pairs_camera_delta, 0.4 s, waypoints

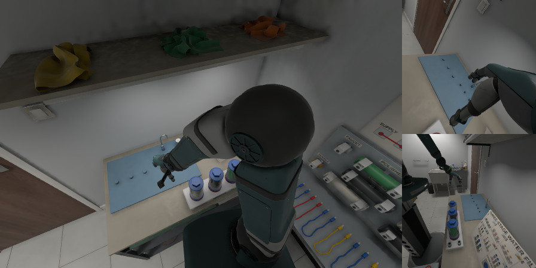R -164 168 702, 0 66 76, -74 -51 44, 96, tips 15 -9 124, 24 103 125, 6 103 125. Base. Head -10 49. Camera 988, 0 -66 -75

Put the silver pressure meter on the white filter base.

position x=-1 y=+58 z=+66 thumb thumb_x=-1 thumb_y=+0 thumb_z=+0 index index_x=+0 index_y=+0 index_z=+0 middle middle_x=+0 middle_y=+0 middle_z=+0
